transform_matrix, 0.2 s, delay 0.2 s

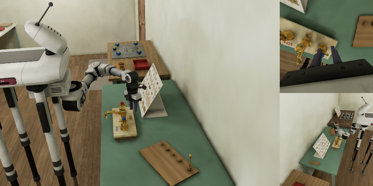R 596 45 187, 0 0 -100, 57 -82 0, 30. Base. Camera 465 -1314 1027, 11 88 -47, 99 -14 -3
matrix: 0.820 0.572 -0.002 0.596 0.572 -0.820 -0.003 0.045 -0.004 0.001 -1.000 0.187; gripper: 0.030
base: 0.000 0.000 0.000

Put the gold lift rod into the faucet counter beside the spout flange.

matrix: 0.884 0.468 0.004 0.649 0.468 -0.884 -0.001 -0.039 0.003 0.003 -1.000 0.181
